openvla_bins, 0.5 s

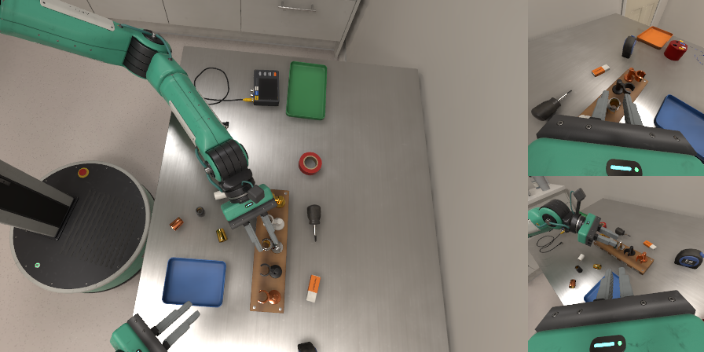R -138 252 585, 59 -37 72, 69 69 -21, 12. L 4 149 725, 40 87 28, -88 45 -16, 28. Camera 820, 6 -33 -94

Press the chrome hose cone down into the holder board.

128 128 128 128 128 128 28 128 130 132 128 128 128 27
